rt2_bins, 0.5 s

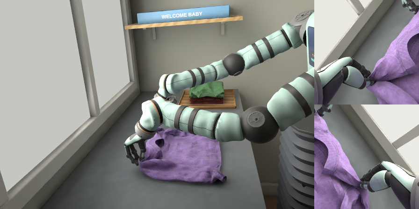R 669 -61 825, -6 -1 -100, 98 21 -6, 0, tips 13 33 105, 19 43 106, 5 43 106. L 667 184 825, -7 1 -100, -98 17 7, 0, tips 13 -30 105, 19 -41 105, 4 -39 106. Base. Camera 406 958 1290, 21 -92 -32, -98 -20 -9

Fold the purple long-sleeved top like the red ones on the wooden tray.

0 135 128 119 127 129 128 255 128 128 128 128 128 128 128 128 128 135 128 119 128 129 128 255 128 128 128 128 128 128 128 128 128 128 128 128
